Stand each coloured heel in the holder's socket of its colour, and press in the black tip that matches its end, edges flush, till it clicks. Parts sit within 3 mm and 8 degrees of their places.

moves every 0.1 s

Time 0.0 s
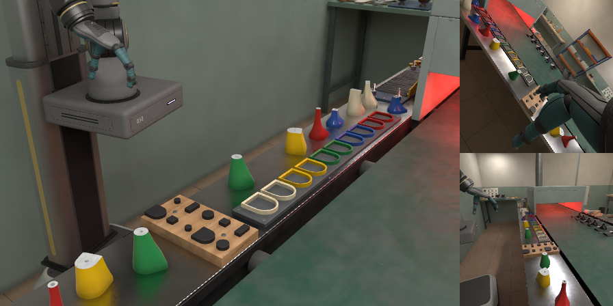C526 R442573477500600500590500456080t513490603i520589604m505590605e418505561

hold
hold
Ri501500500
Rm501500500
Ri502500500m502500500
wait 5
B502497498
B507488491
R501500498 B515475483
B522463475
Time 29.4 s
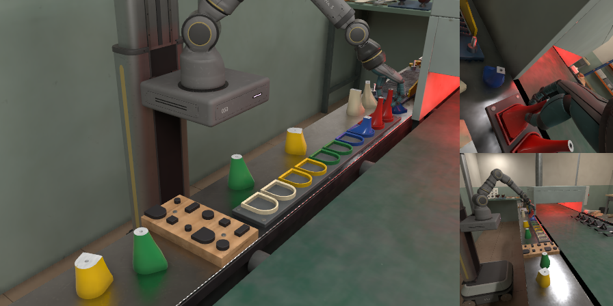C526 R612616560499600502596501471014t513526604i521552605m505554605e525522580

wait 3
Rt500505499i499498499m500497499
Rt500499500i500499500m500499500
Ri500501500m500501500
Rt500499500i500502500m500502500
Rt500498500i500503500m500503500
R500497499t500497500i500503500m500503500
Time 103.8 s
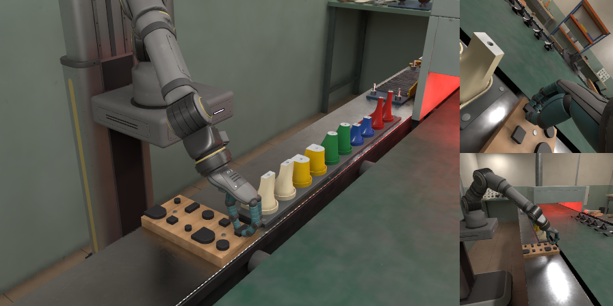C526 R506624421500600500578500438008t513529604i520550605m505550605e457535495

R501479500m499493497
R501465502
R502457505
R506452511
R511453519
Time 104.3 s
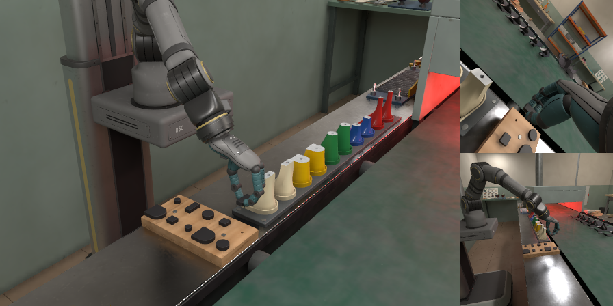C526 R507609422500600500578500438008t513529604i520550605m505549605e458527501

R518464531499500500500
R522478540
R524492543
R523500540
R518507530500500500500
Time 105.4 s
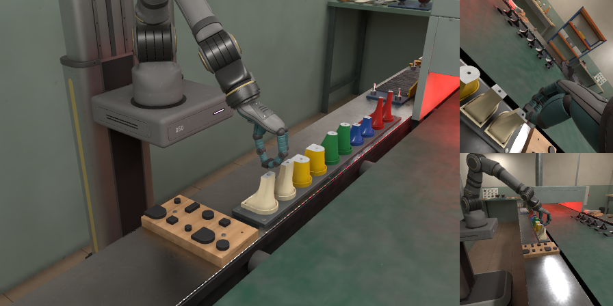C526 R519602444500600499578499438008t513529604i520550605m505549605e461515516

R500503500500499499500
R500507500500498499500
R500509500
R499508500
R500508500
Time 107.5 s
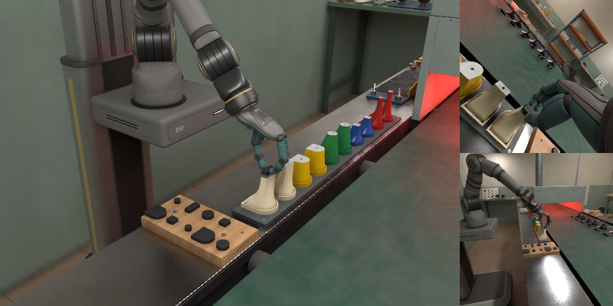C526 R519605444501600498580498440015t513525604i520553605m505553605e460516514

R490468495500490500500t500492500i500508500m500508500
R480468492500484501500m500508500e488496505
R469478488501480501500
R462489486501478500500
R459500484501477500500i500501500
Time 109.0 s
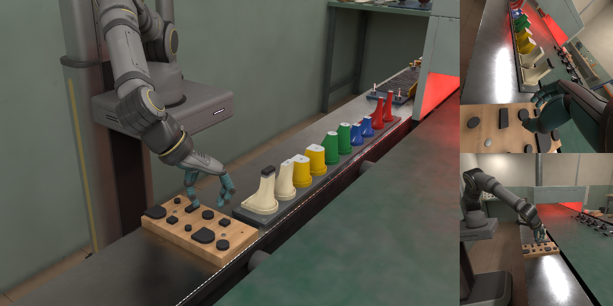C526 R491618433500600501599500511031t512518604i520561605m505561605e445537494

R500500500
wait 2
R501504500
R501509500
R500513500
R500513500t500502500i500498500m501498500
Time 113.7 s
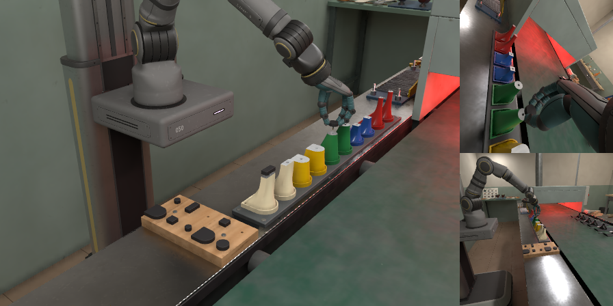C526 R560604496501600499599499510016t513525604i520553605m505553605e473517518

R500503500
R499506500
R499509500501500501500
R500508499
R500508499
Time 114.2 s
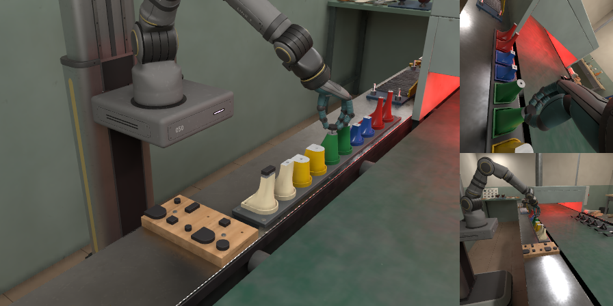C526 R560606496500600500599500510016t513525604i520553605m505553605e474518517

R500508499
R500508500
R500509500t500514496
hold
R500506499500500500500
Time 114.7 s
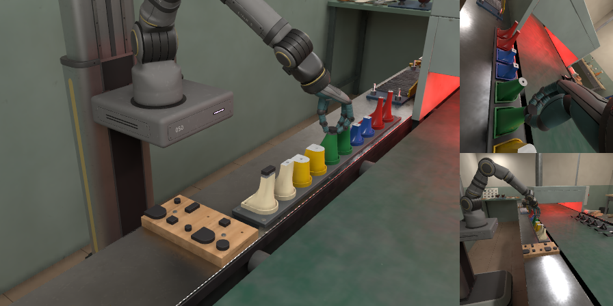C526 R560609496500600500599500510015t512524604i520553605m505552604e474519516

hold
hold
R500502500t501511497i499494498m500496499
R500499500t500504499i500498499m500499499
Rt500499500i500501500m500501500
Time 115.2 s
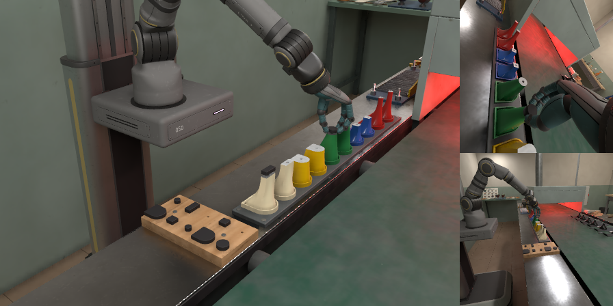C526 R560608496500600500599500510016t512524604i520553605m505553604e474518516

Rt500499500i500501500m500501500
Rt500499500i500502500m500502500
R499498499t500498500i500503500m500502500
R499487499t500496500i500504500m500504500
R497476497t500501500i499500500m500499500
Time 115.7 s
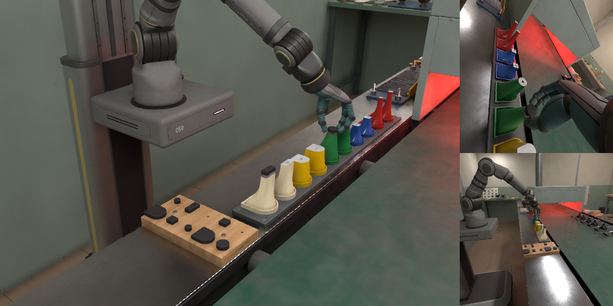C526 R560607496500600500599500510023t512521604i521557605m505556604e474518517

R483474488500504500500t501502500i500499500m500499500
R466480476500509500500t501502500i500499500m500500501
R451489465500514500500
R445494460500516500500
R442497458500516500500
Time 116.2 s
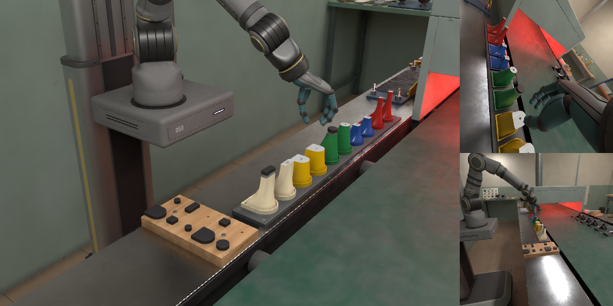C526 R547599487500600500600500498021t512522604i520556605m505556605e464512522

R442498458500516500500
R442499457500516501500
R442500458500516501500
R442501458501516501500
R442503458500516500500
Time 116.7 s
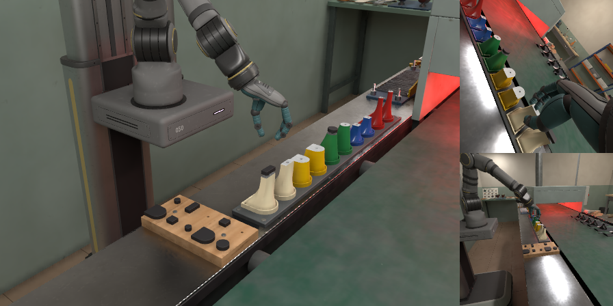C526 R521599468500600500596500473021t512522604i520556605m505556605e456510525

R442505458500516500500
R443509459500516500500
R444515460500516501500
R446521461500515501500
R454530467500514501500
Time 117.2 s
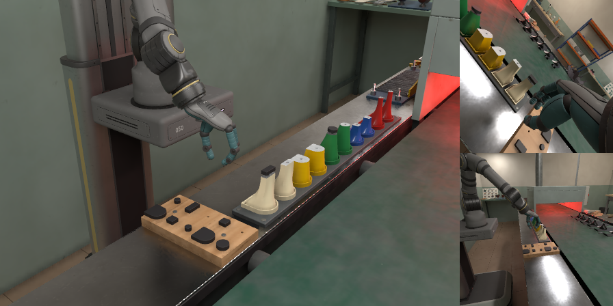C526 R493604447500600500586500448021t512522604i520556605m505556605e450513519

R464536473500512501500
R478536483500509500500
R488530491499506500500
R495518497
hold
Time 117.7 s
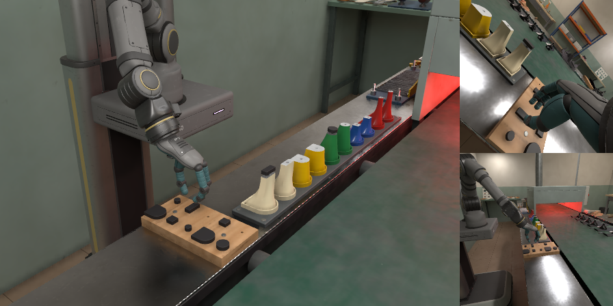C526 R483618439500600500578500437021t512522604i520556605m505556605e444520510

hold
R501500500
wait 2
R501504500501500501500
R501509500
R501513499
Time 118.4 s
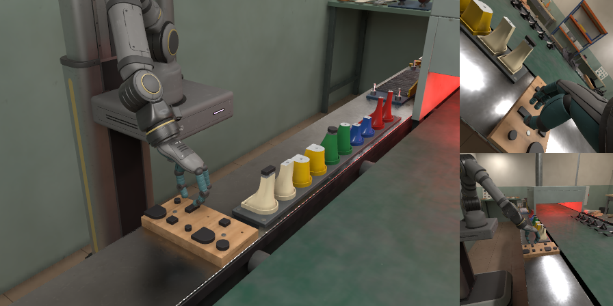C526 R483620439499600501578501437021t512522604i520556605m505556605e444520509

R501514499t500502500i500498500m500497500
R501510500t500504500i500496500m500495500
R501506500m500495500
R500502500t500503501i500496501m500495500
R500501500t500503501i500496501m500495500
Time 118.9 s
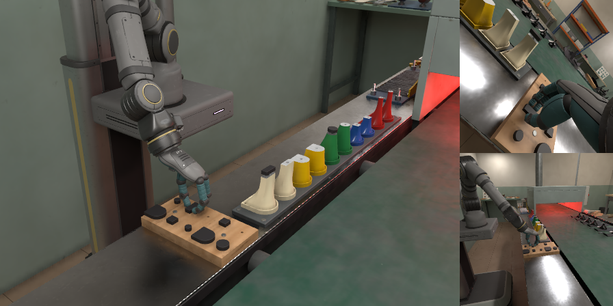C526 R483624439499600501578501437014t512526604i520553605m505552605e443523507

R500501500t500504500i499495500m500495500
Rt500501499i499492499m500499499
Rm500500499
Rt501509497i499496498m500496498
Rt502517495i499495497m500493497
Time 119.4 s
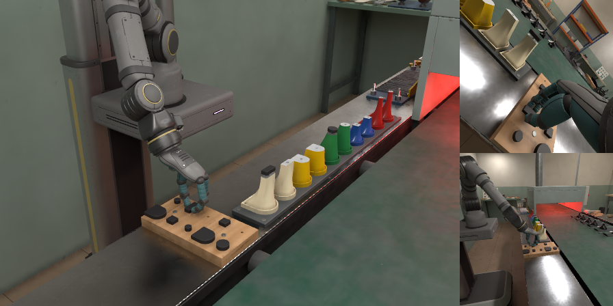C526 R483624439499600500578501437010t512526604i520548606m505549605e443523507

R499500500t503520494i498493497m500491497
R499490500i498492497
R501476500t502517494i498491497m499491496
R506460502
R513451505m499490495
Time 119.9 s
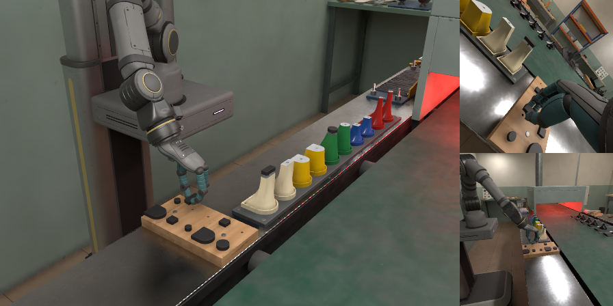C526 R483619439499600501578501437008t513528604i520549606m506549606e445519511

R526451510
R540457514500500499500
R552470518
R559482521
R562492522
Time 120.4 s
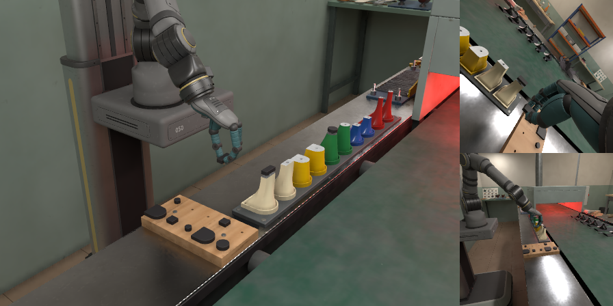C526 R499600445500600500578500437008t513528604i520549606m507548606e455511522

R562498522500500499500
R558502520
R553504518500501499500
R541507514
R529509511
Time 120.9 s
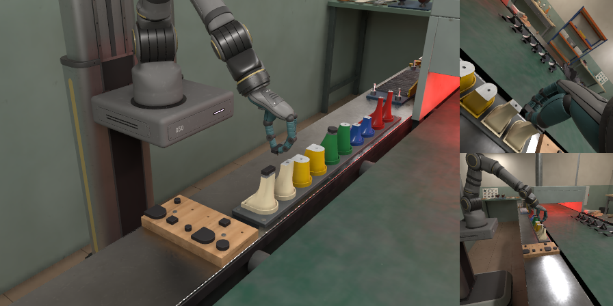C526 R525600455501600501578500437008t513528604i520549606m507548606e465512523

R515508506
hold
hold
R500500499i499492497m498489494
hold
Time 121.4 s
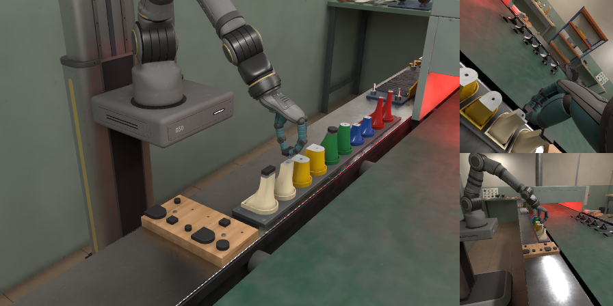C526 R530602457501600500577500437008t513528604i520549606m507548606e467513522

R500500499499500500500
R499503500498498500500
R499506501498497501500
R499508501
R500509500499499501500
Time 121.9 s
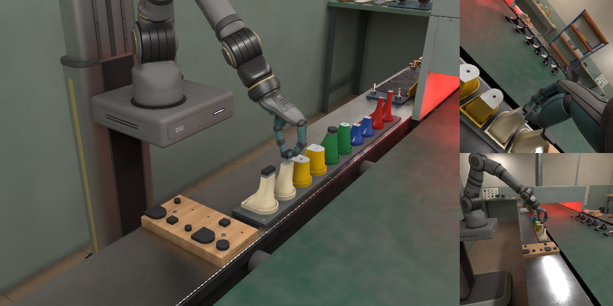C526 R530604457500600498579499439008t513528604i521548606m506548605e467513521

R500508500
R500508499
R500508500
R500509500
R500508500
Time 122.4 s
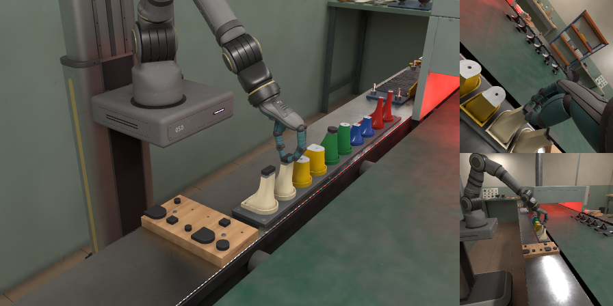C526 R530606457500600497579499439007t513528604i521548605m506548605e467514520

hold
hold
hold
R500502500t501509497i499497499m499495498
R500500500t500501500i500500501m500499500
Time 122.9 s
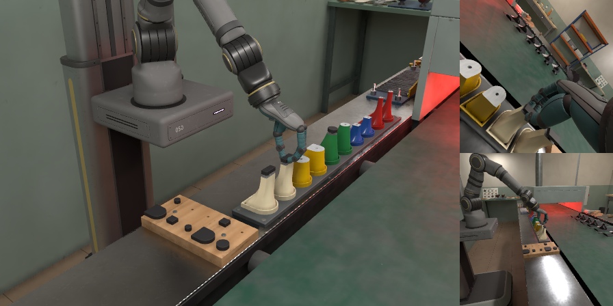C526 R530607457500600497579499439008t513527605i521548605m505547604e467514520

R500499500t500499500i500501500m500501500
Rt500499500i500501500m500502500
Rt500498499i500502499
R500498499t500498500i500503500m500503500
R500489499t500496500i500506500m500505500
R497479499500499500500t500498500i500504500
